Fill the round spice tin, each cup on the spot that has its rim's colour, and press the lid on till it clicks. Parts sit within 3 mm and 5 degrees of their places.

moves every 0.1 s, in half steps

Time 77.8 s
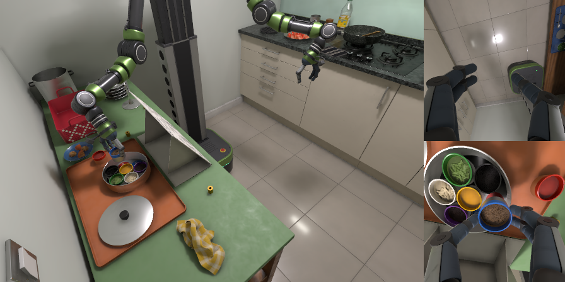C542 R389662423500600500414500552050t500466645i512533647m488534646e404590512 L620648533500600500405500468060t500539645i512462647m488462647e566575586

R568498515500454497500
R564498513499456499500
R553498511500464500500
R537498507500474500500
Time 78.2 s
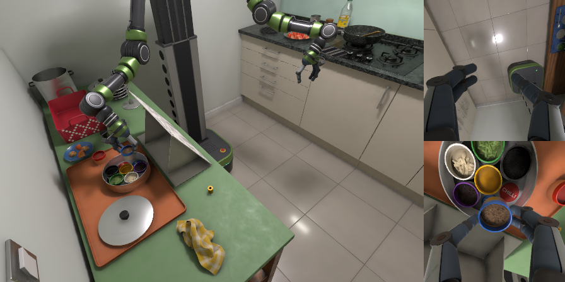C542 R400662425500600500404500528050t500466645i512533647m488534646e408590512 L620648533500600500405500468060t500539645i512462647m488462647e566575586

R520500505
R509504503
R503504503
R500502503
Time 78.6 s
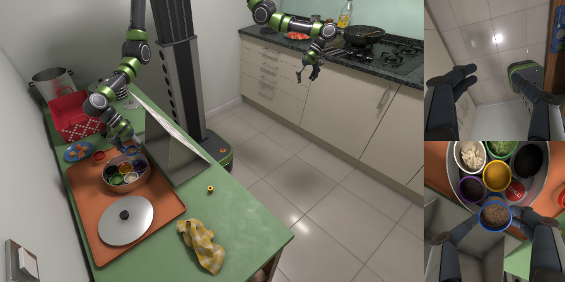C542 R403663426500600500402500522050t500466645i512533647m488534646e408590511 L620648533500600500405500468060t500539645i512462647m488462647e566575586

hold
hold
R500502503
R501508501
